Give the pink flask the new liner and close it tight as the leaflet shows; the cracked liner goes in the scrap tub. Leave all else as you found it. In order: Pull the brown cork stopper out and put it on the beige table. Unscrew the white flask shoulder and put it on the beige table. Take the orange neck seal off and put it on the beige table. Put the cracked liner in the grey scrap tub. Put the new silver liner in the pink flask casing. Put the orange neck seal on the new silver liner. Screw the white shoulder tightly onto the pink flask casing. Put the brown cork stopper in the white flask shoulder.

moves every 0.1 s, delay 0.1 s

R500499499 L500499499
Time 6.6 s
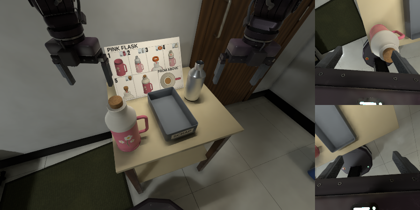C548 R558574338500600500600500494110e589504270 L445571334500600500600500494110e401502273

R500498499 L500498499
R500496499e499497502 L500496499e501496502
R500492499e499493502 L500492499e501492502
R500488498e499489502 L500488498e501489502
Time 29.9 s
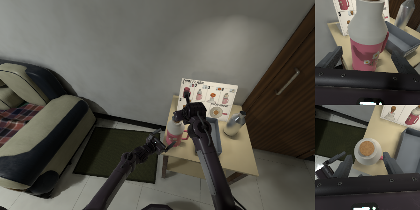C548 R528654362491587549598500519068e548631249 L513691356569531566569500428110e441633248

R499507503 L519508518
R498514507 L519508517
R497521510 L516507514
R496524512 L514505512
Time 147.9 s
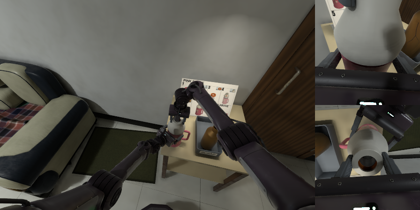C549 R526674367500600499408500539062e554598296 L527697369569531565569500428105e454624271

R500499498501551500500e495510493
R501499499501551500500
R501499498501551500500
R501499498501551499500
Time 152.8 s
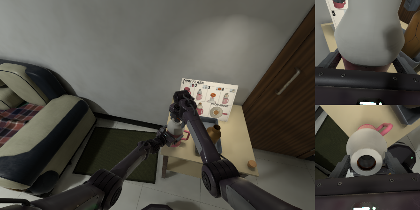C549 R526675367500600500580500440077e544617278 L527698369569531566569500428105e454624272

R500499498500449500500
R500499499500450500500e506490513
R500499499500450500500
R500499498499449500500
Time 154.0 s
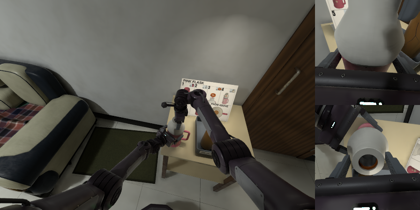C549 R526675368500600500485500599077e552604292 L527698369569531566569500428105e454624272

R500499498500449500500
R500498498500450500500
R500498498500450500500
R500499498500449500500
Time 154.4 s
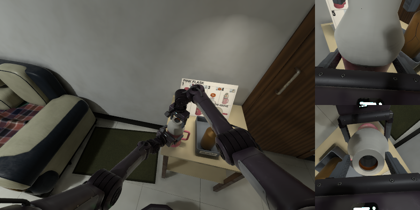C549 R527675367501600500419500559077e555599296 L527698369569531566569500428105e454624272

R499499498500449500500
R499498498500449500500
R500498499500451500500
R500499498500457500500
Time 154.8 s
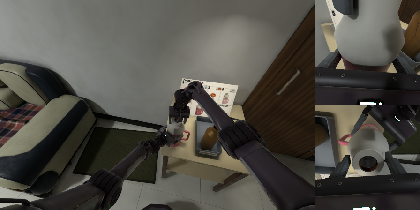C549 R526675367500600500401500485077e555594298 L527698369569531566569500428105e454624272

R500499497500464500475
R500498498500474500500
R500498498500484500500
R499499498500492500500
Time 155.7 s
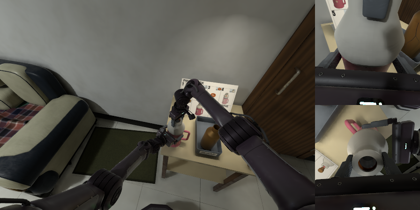C549 R526675367500600500423500437062e556592299 L527698369569531566569500428105e454624272

R500499498500519500500
R500499498500528500500
R500499498500536500500
R500499498501545500500
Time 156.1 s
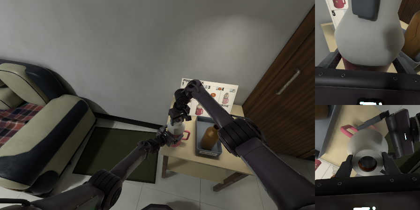C549 R526675367500600500404500473062e555594298 L527698369569532565569500428105e454624272

R500499498501550500500
R500499498501552500500
R500499498501553500500
R500499498501553500500e495509494
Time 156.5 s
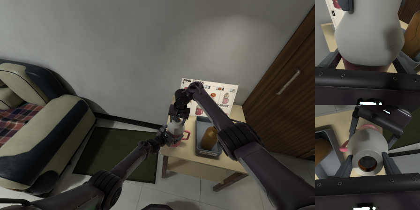C549 R526675367500600500413500550062e555598296 L527698369569531566569500428105e454624271

R501499499500553500500
R501499498501553500500
R501499498501553500500
R501499498500553500500e493514490
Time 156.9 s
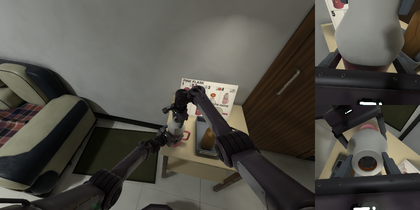C549 R526675367500600500477500597062e553603292 L527698369569531566569501427105e454624272

R501499498500553499500
R501499498501553499500
R501499498501553500500
R501499498500552500500
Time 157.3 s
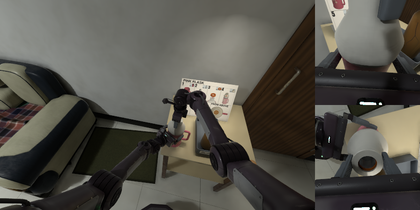C549 R526675367500600500555500583062e549610286 L528698369569531566569501427105e454624272

R501499498500552500500
R500499497500553499500
R500499497500553499500
R500499497500553499500
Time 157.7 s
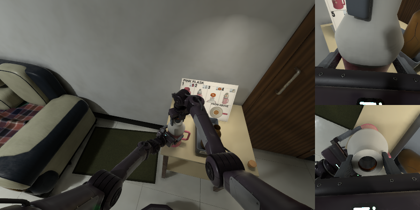C549 R526675367500600500599500517062e546615281 L527698368569530566569500427105e454624271

R500499498500553500500
R500499498500552500500
R500499497500552499500
R500499497500553499500
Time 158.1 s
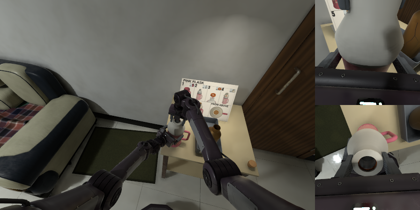C549 R526675367500600500586500448062e544617279 L527698368569531566569500427105e454624271

R499499498500553499500
R499499498500552500500
R499499498500552500500
R499499498500552500500
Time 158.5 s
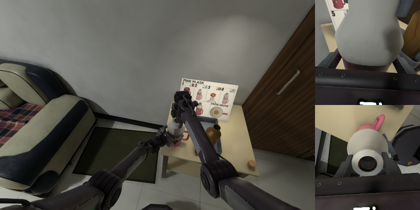C549 R527676367500600500511500401062e542617278 L527698369569531566569500428105e454624272

R499499498500551500500
R499499498500546500500
R499499498500538499500
R499499499500530500500
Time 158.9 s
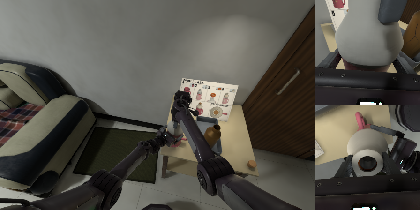C549 R527676367500600500444500417062e539616279 L527698369569531565569500427105e454624272

R499499499500525500500e497494505
R500499499500520500500
R500499499500516500500
R500499499500513500500
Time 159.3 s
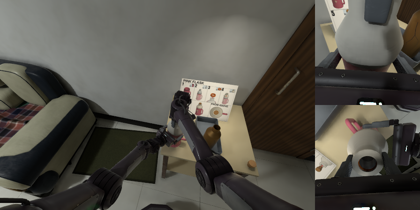C548 R526676367500600500422500438062e538615280 L527698369569531565568500427105e454624273

R500499499500512500500
R501499499500512500500
R501499498500512500500
hold
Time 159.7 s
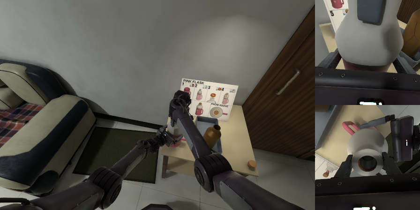C549 R527676367500600500414500449063e537614281 L527698369570531564567500426105e454624273

R500499498501505499500
hold
R501499499500502500500
hold
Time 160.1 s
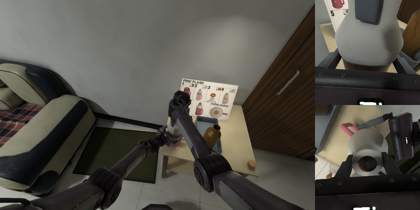C549 R526676367500600500412500452062e537614281 L527698369570531564568500426105e454624273

hold
R500499498500502500515
hold
hold
hold
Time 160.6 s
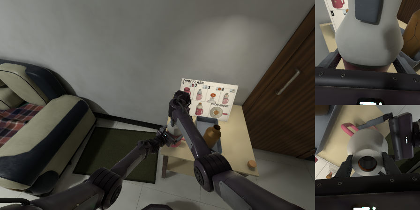C549 R526676367500600500412500452073e537614281 L527698369569531565568500427105e454624273

hold
hold
hold
hold
R500498499501491500500
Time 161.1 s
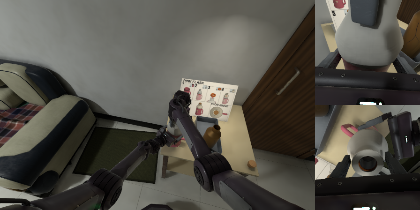C549 R526676367500600500412500453077e537614281 L527698369569531566569500428105e454624272

R500498499501481500500
R501499498500472499500
R501499498500464499500
R500499498500458500500
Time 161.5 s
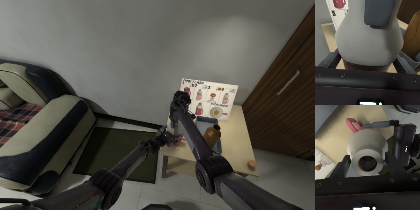C549 R527676367501600500438501421077e539616279 L527698369569531566569500428105e454624272

R500499499500454500500
R501499499500452500500
R500499499499453500500
R500499498499458500500
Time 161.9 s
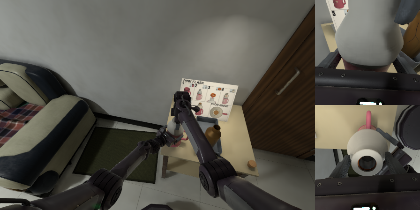C549 R526676367501600500506500400077e542617278 L527698369569531566569500428105e454624272

R500499498500465500475
R500499498500475501500
R500499499500485501500
R500499499500493500500
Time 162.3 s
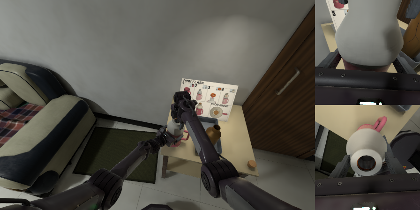C549 R526676367500600500545500411077e543618278 L527698369569531566569500428105e454624272

hold
hold
R500499497500500500500
hold
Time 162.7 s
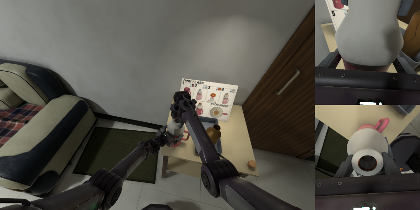C549 R526676367500600500547500412062e543618277 L527698369569531566569500428105e454624272

hold
hold
R500499498500507500500
R500499498500514500500
R500499499500519500500
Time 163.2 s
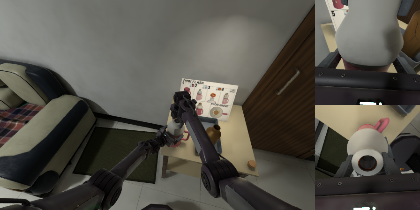C549 R526676367500600500544500410062e543618278 L527698368571531564567500426105e453623274

R500499498500521500500
R500499498500494500500 L499498498500499500500
hold
hold
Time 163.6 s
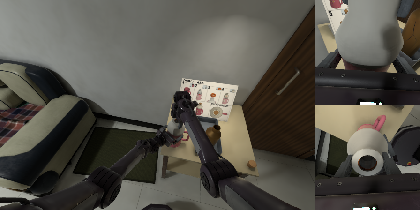C549 R526676367500600500540500408062e542617278 L527698368571531563566500425105e453623274

hold
hold
R500499498500499500518
hold
hold
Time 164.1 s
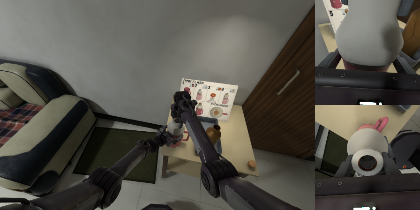C549 R526676367500600500541500409067e542618278 L527698368571531563567500426105e453624273

hold
hold
hold
R500490499
R500480498501500500500
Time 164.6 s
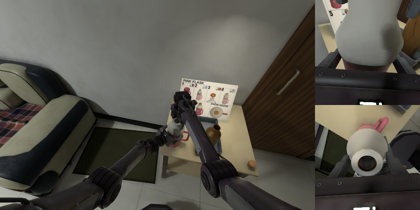C549 R526676367500600500542500409080e543618277 L527698368571531563566500425105e453623274

R505477495503499500500
R511480489505498501500
R519488483509498501500
R527496478512497501500
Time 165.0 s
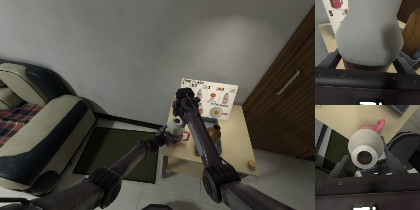C549 R530667364499600506543506410080e546623269 L527698368571531563566500425105e453623274

R533499473514496500500
R537499470516496498500
R538499468517496497500
R539498468517496496488 L500498498
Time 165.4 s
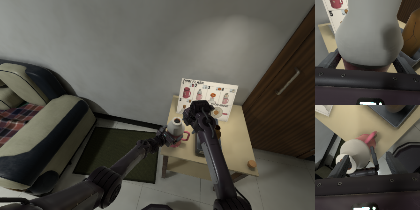C548 R545666353499596529549525416080e552632244 L527698369571531563566500425105e453623274

R539499470516496494500
R540501471515497492500
R542504472513498491500e518493451
R543507474511498490500e521490457
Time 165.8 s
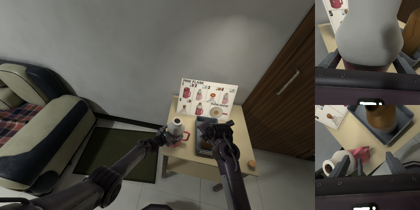C548 R562666339506586551556539427070e556631219 L527698369571531563566500425105e453623275

R544510476508499490500
R545513478505500489500
R545516481503500489500
R545520483501500490500
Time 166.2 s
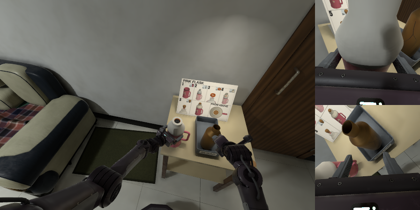C548 R582671330519578560564536432068e564626206 L527698369571531563566500425105e453623275

R544523486498500492500
R543525489496500492500
R542527491494501493500
R542529493492501495500
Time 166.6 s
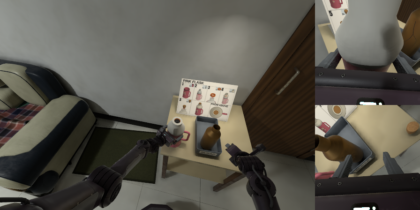C548 R602683324528577557568525431068e570625206 L527698369571531563566500425105e453623275

R541529494492501496500e518501519
R541529493492501496500
R541529493492500497500
R540529493492500497500
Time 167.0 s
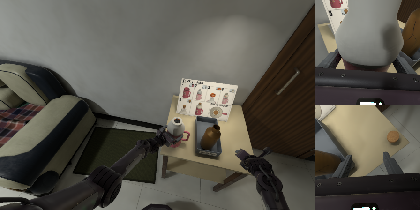C548 R621696321534582546568512428068e577626214 L527698369571531563566500425105e453623275

R538527494492500497500
R535525494493500498500
R528518495495500499500
R518512496496500500500
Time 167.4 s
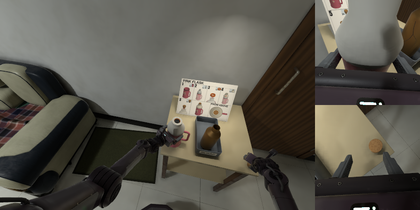C548 R638709319536586537569502427068e583625224 L527698369571531563566500425105e453623275

R508505498
hold
hold
hold
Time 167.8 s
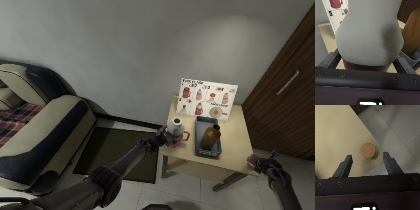C548 R641711318536587535569500427068e584625226 L527698369571531563566500425105e453623275

hold
hold
R498499499
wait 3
R502506502
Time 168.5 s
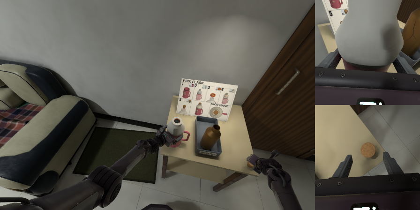C548 R641711318536587535569500427068e584625226 L527698369571531563566500425105e453623275

R505514505
R507519508
R508522508
R507518506500500499500
